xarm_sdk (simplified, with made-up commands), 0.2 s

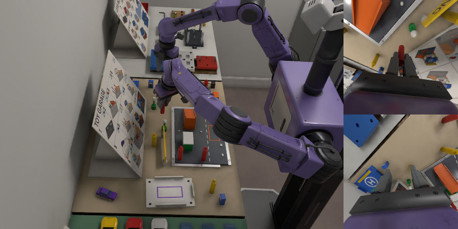R 540 -340 122, 0 1 -100, -88 48 0, 52. L 545 -144 102, 16 -21 -96, 80 59 1, 17. Base. Camera 549 908 1058, -3 -72 -69, -100 -1 6
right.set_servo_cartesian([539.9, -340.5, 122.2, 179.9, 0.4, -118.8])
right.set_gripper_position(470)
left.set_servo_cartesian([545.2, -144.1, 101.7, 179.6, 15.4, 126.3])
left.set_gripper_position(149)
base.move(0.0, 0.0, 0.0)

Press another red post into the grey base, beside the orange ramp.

right.set_servo_cartesian([539.5, -339.5, 123.0, 180.0, 0.3, -118.8])
left.set_servo_cartesian([503.7, -93.5, 120.5, 180.2, 15.0, 139.9])
left.set_gripper_position(0)
base.move(-0.1, 0.0, 0.0)
